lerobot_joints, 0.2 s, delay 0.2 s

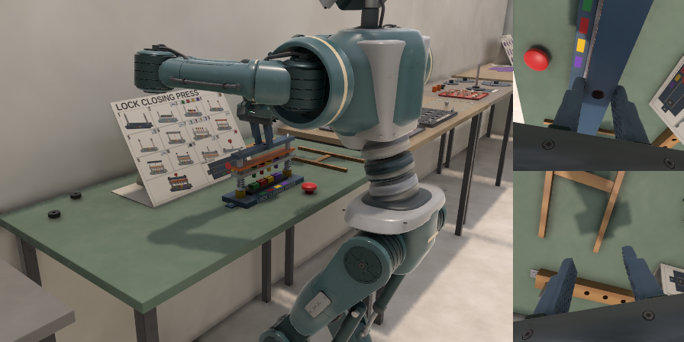R joints 106 65 -104 111 -83 88 -165, 420 -301 181, 0 0 -100, -50 86 0, 50. L joints 94 28 -97 124 -92 69 7, 322 6 144, 0 -26 -97, 100 1 0, 29. Torso joints 384. Base. Camera -470 994 502, 60 -73 -33, -77 -64 0
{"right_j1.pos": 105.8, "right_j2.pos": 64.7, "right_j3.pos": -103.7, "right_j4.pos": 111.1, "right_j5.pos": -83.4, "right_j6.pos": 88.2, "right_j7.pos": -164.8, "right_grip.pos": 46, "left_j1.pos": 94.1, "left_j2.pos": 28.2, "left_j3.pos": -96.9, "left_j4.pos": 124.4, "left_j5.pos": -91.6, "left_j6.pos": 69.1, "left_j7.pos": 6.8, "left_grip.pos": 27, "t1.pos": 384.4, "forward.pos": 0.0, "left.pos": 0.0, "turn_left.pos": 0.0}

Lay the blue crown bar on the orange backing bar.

{"right_j1.pos": 105.8, "right_j2.pos": 64.7, "right_j3.pos": -103.7, "right_j4.pos": 111.1, "right_j5.pos": -83.5, "right_j6.pos": 88.2, "right_j7.pos": -164.8, "right_grip.pos": 46, "left_j1.pos": 94.1, "left_j2.pos": 28.2, "left_j3.pos": -96.9, "left_j4.pos": 124.4, "left_j5.pos": -91.6, "left_j6.pos": 69.1, "left_j7.pos": 6.8, "left_grip.pos": 41, "t1.pos": 384.4, "forward.pos": -0.2, "left.pos": 0.1, "turn_left.pos": 0.0}
